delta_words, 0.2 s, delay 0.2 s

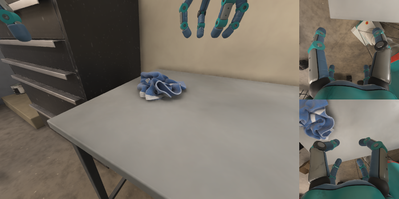R 121 -14 274, -1 100 0, -4 0 -100, 64, tips 0 -39 123, 39 0 123, 0 39 123, -39 0 123. L -229 -8 136, 0 100 -1, 94 1 33, 126, tips 0 73 123, 73 0 123, 0 -73 123, -73 0 123. Base. Head -20 29. Camera 997, 0 48 88, 100 0 0

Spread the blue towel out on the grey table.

R right 2 down 19 away 39 tipaway 0 open 1t500500500i500500500m500500500r500500500 L right 0t500500501i500500500m500500500r500500500 E500500
